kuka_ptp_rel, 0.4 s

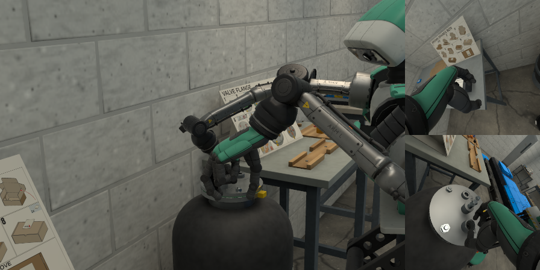R joints 105 7 -120 58 -70 108 -6, 524 -125 46, 0 0 -100, -64 -76 0, 16, tips 17 25 107, 17 69 108, 6 44 72, -10 40 62, -21 39 57. L joints 136 114 -97 137 81 -90 31, 339 399 231, 0 -1 -100, -99 -17 1, 44, tips 15 -17 125, 24 -76 125, 6 -77 125, -10 -40 66, -22 -39 60. Torso joints 252. Base. Camera 104 1205 567, 33 -91 -26, -94 -34 -3

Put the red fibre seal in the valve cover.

R: PTP_REL {A1 3.06, A2 1.04, A3 1.27, A4 1.71, A5 1.00, A6 2.63, A7 0.26}
R: GRIP(15.9)
R: SET_middle({middle_x 0.0, middle_y -0.1, middle_z 1.2})
R: SET_ring({ring_x 0.1, ring_y -0.3, ring_z 1.6})
R: SET_little({little_x 0.9, little_y -0.1, little_z 1.4})
L: GRIP(44.1)
